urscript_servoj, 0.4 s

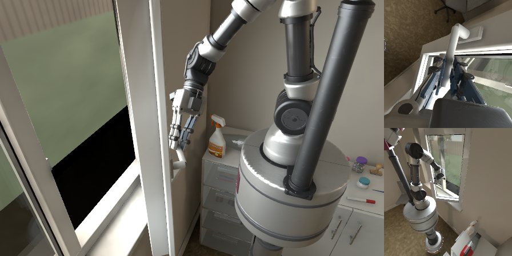R joints -1 6 137 -124 -49 3, 342 167 1426, 6 63 -78, 70 53 48, 17. Torso joints 433. Camera 83 748 1905, 29 -78 -55, -94 -35 0
servoj([-0.0108, 0.1002, 2.3970, -2.1557, -0.8535, 0.0511])
rq_move(219)
set_torso([0.433])

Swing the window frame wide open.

servoj([0.2769, 0.0641, 2.4393, -2.4508, -1.0914, -0.2109])
rq_move(254)
